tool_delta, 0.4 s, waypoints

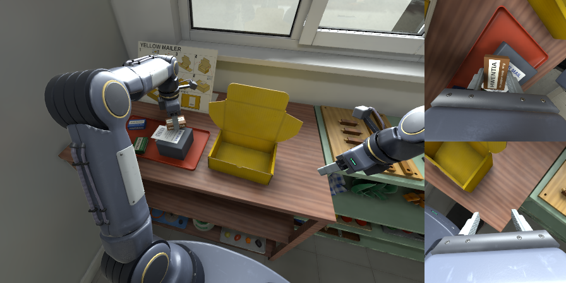R 341 418 285, -15 94 31, 90 0 44, 72. L -149 480 541, -1 100 0, 30 0 -95, 48. Base. Head 18 48. Camera 597, 0 74 67, 100 0 0

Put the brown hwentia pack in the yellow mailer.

R501500500 L568584499500501447498 B500500500 E499500
